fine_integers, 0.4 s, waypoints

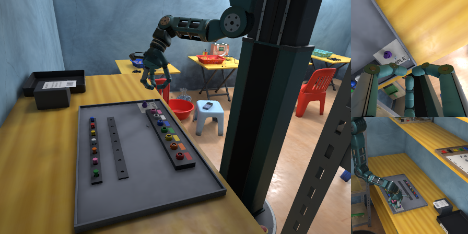R 261 -233 68, 0 0 -100, -97 -26 0, 14, tips 0 -16 137, 13 7 136, -13 8 136. Base. Camera 671 536 394, -50 -74 -46, -84 54 5
26138,-23304,6780,-24921,19103,60,1400,0,-1553,13661,1288,744,13636,-1343,775,13620,0,0,0

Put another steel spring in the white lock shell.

26491,-23443,1560,-24928,19110,43,1386,0,-1526,13606,1241,774,13640,-1379,738,13615,-12,0,-3
